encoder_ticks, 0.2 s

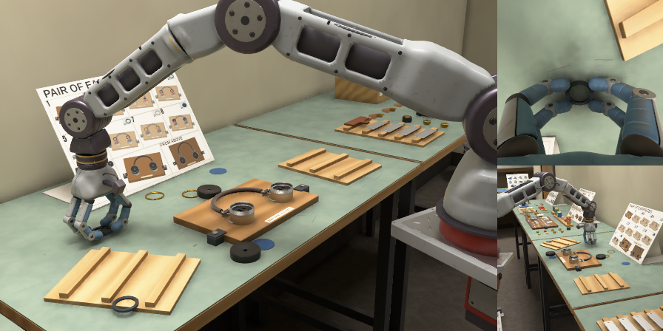R joints 47 64 60 0 55 -66, 769 -539 825, 0 0 -100, 94 33 0, 25, tips 19 -21 130, 18 20 130, -18 20 130, -18 -21 130. Torso joints 428. Camera 1047 502 1336, -49 -80 -34, -85 53 -2
2587,2778,2735,2044,2679,1293,25,19,-21,130,18,20,130,-18,20,130,-18,-21,130,428

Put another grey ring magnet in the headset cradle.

2610,2712,2840,2044,2640,1271,21,19,-20,131,18,17,129,-18,17,129,-18,-18,129,428
